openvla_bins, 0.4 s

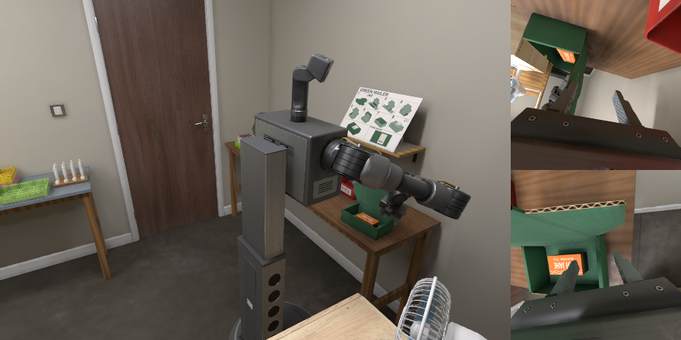R 654 236 1482, 14 67 73, 64 50 -58, 65. L 586 65 1717, 45 78 -43, 84 -20 51, 64. Base. Camera 928, -1 -91 -41

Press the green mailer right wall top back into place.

134 164 152 119 171 85 150 130 129 126 128 128 128 149 128 128 128
